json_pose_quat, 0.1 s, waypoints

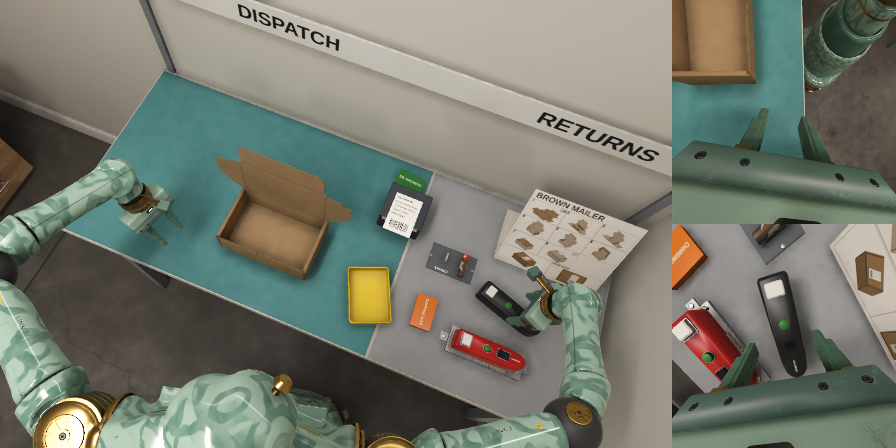R 430 -598 87, 13 16 -98, 80 -60 0, 75. L 485 288 154, -19 -34 -92, -87 49 0, 42. Base. Camera 125 -111 1235, 38 0 -93, 12 -99 5
{"right": {"position": [0.430, -0.598, 0.087], "rotation": [0.045, -0.890, -0.444, -0.094], "gripper": 0.075}, "left": {"position": [0.485, 0.288, 0.154], "rotation": [0.173, 0.494, -0.846, 0.102], "gripper": 0.042}, "base": [0.000, 0.000, 0.000]}

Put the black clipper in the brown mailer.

{"right": {"position": [0.433, -0.597, 0.068], "rotation": [0.046, -0.888, -0.448, -0.096]}, "left": {"position": [0.485, 0.288, 0.155], "rotation": [0.169, 0.490, -0.849, 0.101]}}
